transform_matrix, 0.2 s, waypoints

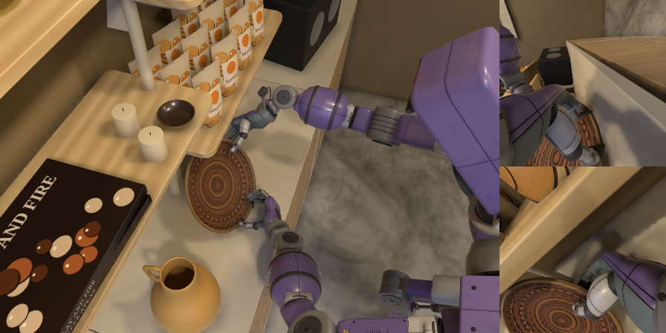R 716 -244 143, 17 91 -39, 82 -35 -46, 27, tips 16 27 124, 21 68 125, 4 70 125, -12 70 122. L 614 -129 28, 86 -13 -49, 11 99 -7, 68, tips 15 -3 124, 21 -87 125, 4 -84 125, -12 -80 122. Camera 405 479 1074, 20 -58 -79, -95 -32 0
right matrix: 0.554 0.816 0.166 0.716 0.241 -0.348 0.906 -0.244 0.797 -0.462 -0.389 0.143; gripper: 0.027; thumb: 0.016 0.027 0.124; index: 0.021 0.068 0.125; middle: 0.004 0.070 0.125; ring: -0.012 0.070 0.122
left matrix: -0.492 0.108 0.864 0.614 -0.010 0.991 -0.130 -0.129 -0.871 -0.073 -0.487 0.028; gripper: 0.068; thumb: 0.015 -0.003 0.124; index: 0.021 -0.087 0.125; middle: 0.004 -0.084 0.125; ring: -0.012 -0.080 0.122

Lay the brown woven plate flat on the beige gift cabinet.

right gripper: 0.031; thumb: 0.015 0.024 0.124; index: 0.021 0.070 0.126
left matrix: -0.492 0.109 0.864 0.614 -0.009 0.991 -0.130 -0.129 -0.871 -0.072 -0.487 0.028; gripper: 0.053; thumb: 0.015 -0.008 0.124; index: 0.021 -0.083 0.125
